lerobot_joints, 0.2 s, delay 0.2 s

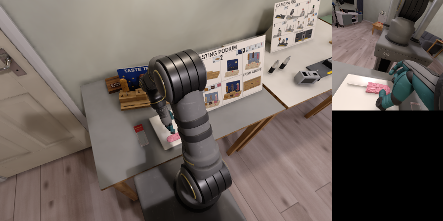R joints -6 29 -4 113 -5 78 -147, 317 -37 100, -7 -42 -90, -95 31 -7, 29, tips 13 11 91, 13 67 91, 5 37 62. Torso joints 541. Base. Head -23 55. Camera 6 131 722, 52 -22 -82, -39 -92 0
{"j1.pos": -6.0, "j2.pos": 28.9, "j3.pos": -3.6, "j4.pos": 112.9, "j5.pos": -5.4, "j6.pos": 77.8, "j7.pos": -147.1, "grip.pos": 36, "thumb_x.pos": 12.8, "thumb_y.pos": 10.7, "thumb_z.pos": 90.5, "index_x.pos": 13.1, "index_y.pos": 67.5, "index_z.pos": 91.1, "middle_x.pos": 5.1, "middle_y.pos": 36.5, "middle_z.pos": 62.0, "t1.pos": 541.3, "forward.pos": 0.0, "left.pos": 0.0, "turn_left.pos": 0.0, "pan.pos": -22.8, "tilt.pos": 55.5}

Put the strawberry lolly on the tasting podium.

{"j1.pos": -8.0, "j2.pos": 34.5, "j3.pos": -2.5, "j4.pos": 119.0, "j5.pos": -13.9, "j6.pos": 66.3, "j7.pos": -159.7, "grip.pos": 36, "thumb_x.pos": 12.8, "thumb_y.pos": 10.4, "thumb_z.pos": 90.1, "index_x.pos": 13.0, "index_y.pos": 67.5, "index_z.pos": 91.0, "middle_x.pos": 5.1, "middle_y.pos": 36.5, "middle_z.pos": 61.5, "t1.pos": 541.5, "forward.pos": 0.1, "left.pos": -0.1, "turn_left.pos": 0.0, "pan.pos": -22.7, "tilt.pos": 55.3}
